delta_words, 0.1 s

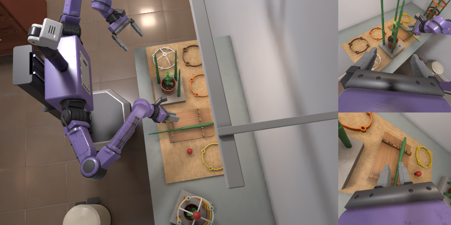R 2 1362 401, 74 67 -1, 47 -52 -71, 25. L -191 1168 719, 61 59 -54, -66 0 -75, 94. Base. Camera 1477, -2 95 30, 100 2 0

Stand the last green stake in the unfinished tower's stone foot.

R right 27 down 29 near 24 tipaway 14 cw 16 tipright 2 L right 0 B500500500
